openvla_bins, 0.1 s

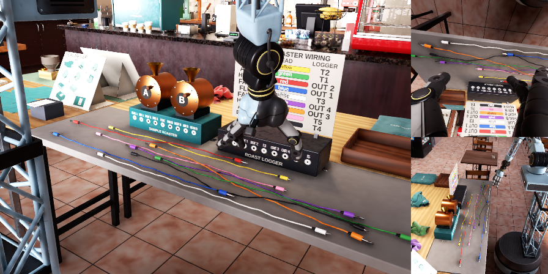R 160 27 944, 18 72 67, -88 -19 44, 128, tips 0 -78 177, 30 120 161, 0 73 179, -30 120 161. Base. Camera 586, 3 -93 -36

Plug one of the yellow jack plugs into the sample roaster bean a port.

116 126 145 139 129 123 228 128 128 128 128 128 128 128 128 128 128 128 128 128 128 128
